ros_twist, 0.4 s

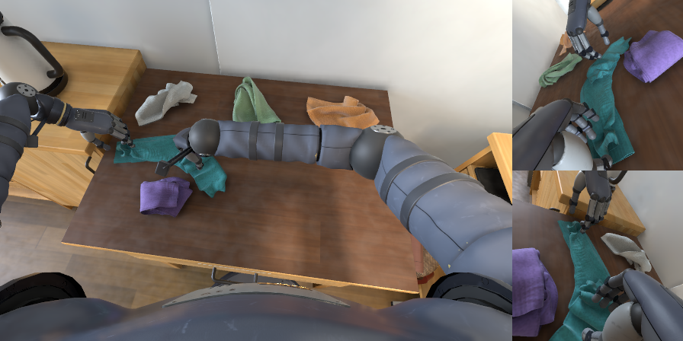R 465 174 859, -1 -1 -100, 74 67 -1, 38, tips 15 21 124, 21 73 125, 4 73 125, -13 74 122, -28 76 110. L 520 412 848, 0 -2 -100, -19 98 -2, 43, tips 15 -24 124, 21 -96 125, 4 -70 125, -13 -70 121, -28 -72 109. Base. Head 0 62. Camera 115 0 1456, 47 0 -88, 0 -100 0

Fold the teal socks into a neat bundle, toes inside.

right_twist: {linear: {x: -0.066, y: -0.069, z: -0.012}, angular: {x: 0.06, y: -0.06, z: -0.16}}
right_gripper: {position: 0.037}
right_thumb: {thumb_x: 0.000, thumb_y: 0.000, thumb_z: 0.000}
right_index: {index_x: 0.000, index_y: 0.000, index_z: 0.000}
right_middle: {middle_x: 0.000, middle_y: 0.000, middle_z: 0.000}
right_ring: {ring_x: 0.000, ring_y: 0.000, ring_z: 0.000}
right_little: {little_x: 0.000, little_y: 0.000, little_z: 0.000}
left_twist: {linear: {x: 0.000, y: 0.000, z: 0.000}, angular: {x: 0.00, y: 0.00, z: 0.00}}
left_gripper: {position: 0.043}
left_thumb: {thumb_x: 0.000, thumb_y: 0.000, thumb_z: 0.000}
left_index: {index_x: 0.000, index_y: 0.000, index_z: 0.000}
left_middle: {middle_x: 0.000, middle_y: 0.000, middle_z: 0.000}
left_ring: {ring_x: 0.000, ring_y: 0.000, ring_z: 0.000}
left_little: {little_x: 0.000, little_y: 0.000, little_z: 0.000}
cmd_vel: {linear: {x: 0.000, y: 0.000}, angular: {z: 0.000}}
head: {pan: 0.00, tilt: 0.00}
